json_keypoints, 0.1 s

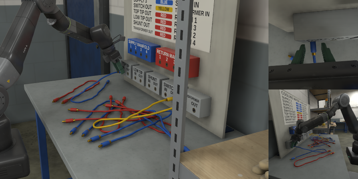R 708 286 87, 46 1 -89, 1 -100 0, 41. Base. Camera 60 -1128 498, 44 84 -31, 89 -46 1
{"arm": {"points": [652.5, 285.1, 193.7, 707.5, 316.3, 87.3, 707.9, 255.2, 87.1]}, "base": [0.0, 0.0, 0.000]}

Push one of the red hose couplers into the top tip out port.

{"arm": {"points": [652.2, 285.0, 195.3, 707.1, 316.3, 88.8, 707.4, 255.2, 88.5]}, "base": [0.2, 0.0, 0.000]}
